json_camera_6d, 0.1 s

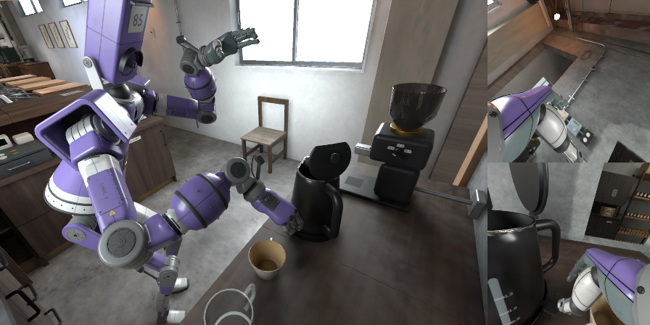R 134 171 654, 42 65 64, 64 29 -71, 23, tips 15 20 124, 15 71 125, 6 43 68, -10 40 61. L -19 -343 669, 47 45 -76, -78 62 -11, 96, tips 15 12 123, 21 -106 124, 4 -106 125, -13 -107 122. Camera 592, -7 -86 -51
{"right": {"position": [0.134, 0.171, 0.654], "rotation": [0.643, -0.705, 0.298, 0.642, 0.285, -0.712], "gripper": 0.023, "thumb": [0.015, 0.020, 0.124], "index": [0.015, 0.071, 0.125], "middle": [0.006, 0.043, 0.068], "ring": [-0.010, 0.040, 0.061]}, "left": {"position": [-0.019, -0.343, 0.669], "rotation": [-0.426, -0.643, -0.637, -0.775, 0.622, -0.109], "gripper": 0.096, "thumb": [0.015, 0.012, 0.123], "index": [0.021, -0.106, 0.124], "middle": [0.004, -0.106, 0.125], "ring": [-0.013, -0.107, 0.122]}}

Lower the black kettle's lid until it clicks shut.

{"right": {"position": [0.145, 0.151, 0.631], "rotation": [0.537, -0.743, 0.401, 0.723, 0.160, -0.672], "gripper": 0.046, "thumb": [0.015, 0.003, 0.124], "index": [0.015, 0.088, 0.125], "middle": [0.006, 0.043, 0.073], "ring": [-0.010, 0.040, 0.065]}, "left": {"position": [-0.019, -0.343, 0.669], "rotation": [-0.426, -0.643, -0.637, -0.775, 0.622, -0.109], "gripper": 0.096, "thumb": [0.015, 0.012, 0.123], "index": [0.021, -0.106, 0.124], "middle": [0.004, -0.106, 0.125], "ring": [-0.013, -0.107, 0.122]}}
